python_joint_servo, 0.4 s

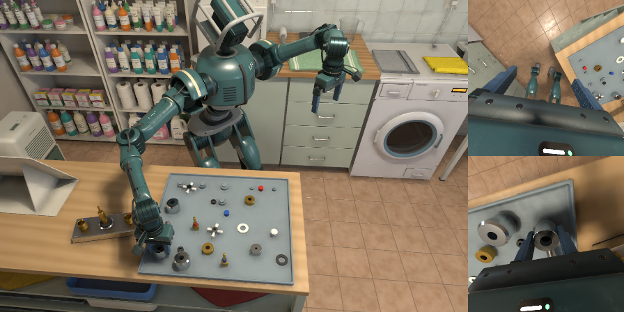R joints 68 74 -70 60 86 -86 31, 430 -619 891, -1 1 -100, -72 -69 0, 44. L joints 122 18 -96 69 -63 105 -127, 494 86 1191, 0 0 -100, 0 -100 0, 110. Torso joints 382. Base. Camera 1041 -785 1837, -57 46 -68, 64 77 -2
right.servo_j([1.186, 1.294, -1.230, 1.041, 1.502, -1.499, 0.538])
right.gripper.move(0.044)
left.servo_j([2.128, 0.312, -1.669, 1.201, -1.097, 1.828, -2.217])
left.gripper.move(0.110)
torso.move(0.382)
base.move(0.000, 0.000, 0.000)

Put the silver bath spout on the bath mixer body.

right.servo_j([1.247, 1.309, -1.199, 1.063, 1.475, -1.589, 0.544])
right.gripper.move(0.028)
left.servo_j([2.128, 0.313, -1.669, 1.202, -1.097, 1.828, -2.217])
